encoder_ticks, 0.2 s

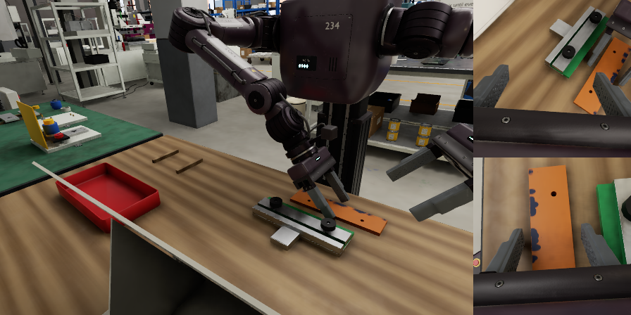R joints 97 8 -119 103 -21 -1 -87, 381 184 870, 0 64 -77, 100 0 0, 67. L joints 125 102 -123 115 -56 28 -126, 447 315 989, 40 -66 -64, -86 -51 0, 100. Torso joints 698. Base. Camera 894 366 1240, -67 -60 -43, -65 76 -5
3156,2139,689,3215,1813,2033,1060,67,3472,3212,651,3361,1415,2361,616,100,698,0,0,2048

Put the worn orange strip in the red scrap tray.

3155,2138,688,3214,1813,2033,1059,34,3472,3212,651,3361,1415,2361,616,100,698,0,0,2048
